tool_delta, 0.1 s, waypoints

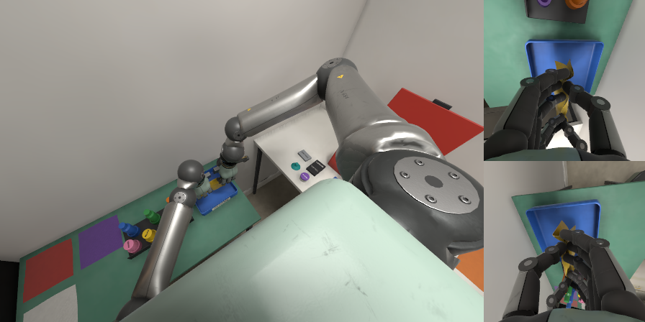R -84 668 387, -24 96 15, 50 25 -83, 0, tips 0 -5 143, 23 2 145, 0 11 147, -23 3 145. L -171 670 327, -8 97 24, -54 -25 80, 0, tips 0 6 144, 23 -1 145, 0 -11 148, -23 -2 145. Base. Camera 806, 0 82 57, 100 0 0

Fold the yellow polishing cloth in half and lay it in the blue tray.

R500467509499501503500t500506497i500500500m500492497r500500500 L500529508501499503500t500493497i500500500m500509496r500501500 B500500500
